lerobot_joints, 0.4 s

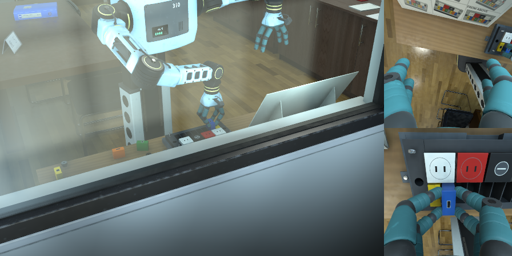R joints 65 2 -106 94 -116 79 19, 293 69 69, -1 -3 -100, -17 -98 4, 14, tips 19 -14 130, 19 16 131, -19 15 131, -19 -15 130. L joints 118 98 -103 133 -82 103 -54, 322 361 337, 0 0 -100, 0 -100 0, 112, tips 19 66 131, 19 -66 131, -19 -66 131, -19 66 131. Torso joints 787. Base. Camera 1537 -896 966, -71 49 -51, 59 81 -3
{"right_j1.pos": 65.1, "right_j2.pos": 1.9, "right_j3.pos": -106.0, "right_j4.pos": 94.5, "right_j5.pos": -116.1, "right_j6.pos": 78.6, "right_j7.pos": 19.2, "right_grip.pos": 12, "right_thumb_x.pos": 18.6, "right_thumb_y.pos": -13.7, "right_thumb_z.pos": 129.8, "right_index_x.pos": 18.6, "right_index_y.pos": 16.0, "right_index_z.pos": 131.0, "right_middle_x.pos": -18.6, "right_middle_y.pos": 15.4, "right_middle_z.pos": 130.7, "right_ring_x.pos": -18.6, "right_ring_y.pos": -14.5, "right_ring_z.pos": 130.1, "left_j1.pos": 117.6, "left_j2.pos": 97.6, "left_j3.pos": -102.7, "left_j4.pos": 132.7, "left_j5.pos": -82.5, "left_j6.pos": 103.1, "left_j7.pos": -53.7, "left_grip.pos": 100, "left_thumb_x.pos": 18.6, "left_thumb_y.pos": 66.1, "left_thumb_z.pos": 131.0, "left_index_x.pos": 18.6, "left_index_y.pos": -66.1, "left_index_z.pos": 131.1, "left_middle_x.pos": -18.6, "left_middle_y.pos": -66.1, "left_middle_z.pos": 131.1, "left_ring_x.pos": -18.6, "left_ring_y.pos": 66.1, "left_ring_z.pos": 131.0, "t1.pos": 787.0, "forward.pos": 0.0, "left.pos": 0.0, "turn_left.pos": 0.0}

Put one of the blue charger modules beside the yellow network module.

{"right_j1.pos": 64.6, "right_j2.pos": 1.8, "right_j3.pos": -106.4, "right_j4.pos": 93.8, "right_j5.pos": -116.7, "right_j6.pos": 77.9, "right_j7.pos": 19.0, "right_grip.pos": 0, "right_thumb_x.pos": 18.6, "right_thumb_y.pos": 12.2, "right_thumb_z.pos": 114.8, "right_index_x.pos": 18.6, "right_index_y.pos": -26.0, "right_index_z.pos": 99.5, "right_middle_x.pos": -18.6, "right_middle_y.pos": -25.6, "right_middle_z.pos": 100.7, "right_ring_x.pos": -18.6, "right_ring_y.pos": 24.5, "right_ring_z.pos": 102.6, "left_j1.pos": 117.6, "left_j2.pos": 97.6, "left_j3.pos": -102.7, "left_j4.pos": 132.6, "left_j5.pos": -82.5, "left_j6.pos": 103.1, "left_j7.pos": -53.8, "left_grip.pos": 100, "left_thumb_x.pos": 18.6, "left_thumb_y.pos": 66.1, "left_thumb_z.pos": 131.0, "left_index_x.pos": 18.6, "left_index_y.pos": -66.1, "left_index_z.pos": 131.1, "left_middle_x.pos": -18.6, "left_middle_y.pos": -66.1, "left_middle_z.pos": 131.1, "left_ring_x.pos": -18.6, "left_ring_y.pos": 66.1, "left_ring_z.pos": 131.0, "t1.pos": 787.0, "forward.pos": 0.1, "left.pos": 0.0, "turn_left.pos": 0.0}
